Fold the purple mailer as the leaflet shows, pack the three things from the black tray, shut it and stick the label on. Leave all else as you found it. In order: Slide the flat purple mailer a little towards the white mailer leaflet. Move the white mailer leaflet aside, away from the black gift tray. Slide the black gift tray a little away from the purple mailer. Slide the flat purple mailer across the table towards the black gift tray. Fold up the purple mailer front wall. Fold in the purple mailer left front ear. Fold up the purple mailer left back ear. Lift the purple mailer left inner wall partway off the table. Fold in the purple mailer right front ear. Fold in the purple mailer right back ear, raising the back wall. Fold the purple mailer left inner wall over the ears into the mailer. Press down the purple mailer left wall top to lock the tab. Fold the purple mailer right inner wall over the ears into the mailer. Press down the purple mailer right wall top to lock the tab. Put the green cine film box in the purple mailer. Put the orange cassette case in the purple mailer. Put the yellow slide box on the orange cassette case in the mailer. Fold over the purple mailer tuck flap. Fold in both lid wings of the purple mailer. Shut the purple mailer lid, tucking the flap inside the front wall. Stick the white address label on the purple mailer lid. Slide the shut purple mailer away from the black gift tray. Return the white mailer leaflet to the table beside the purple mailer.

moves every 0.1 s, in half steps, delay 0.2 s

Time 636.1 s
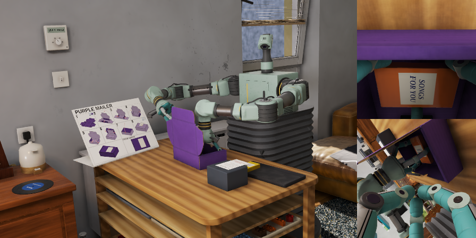C512 R490599729548549428558544569006t500489647i509505646m491505646e495579834 L525637677500600500452500412090t500550646i542480646m446470646e590579649

Lm503501500
Lt500501501m505502500
Lm505503500
Lm504502500
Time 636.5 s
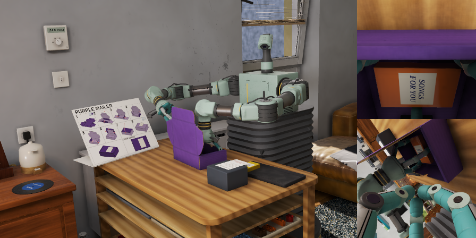C512 R490600729548549428558544569006t500489647i509505646m491505646e495579834 L525637677500600500452500412107t500560646i552471646m444468646e590579649

hold
L503498500
L503482500
L503458500
L503422500
